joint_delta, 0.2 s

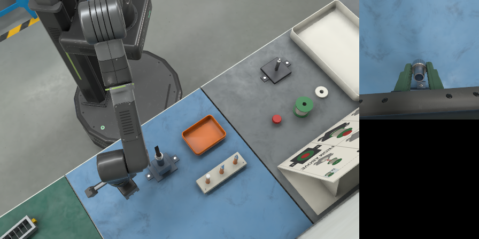R joints 69 61 60 0 59 -118, 226 -619 62, 0 1 -100, -75 66 0, 26. Torso joints 486. Camera 497 -907 1312, -10 39 -91, 99 15 -5

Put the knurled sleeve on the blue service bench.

R501529498496473531486
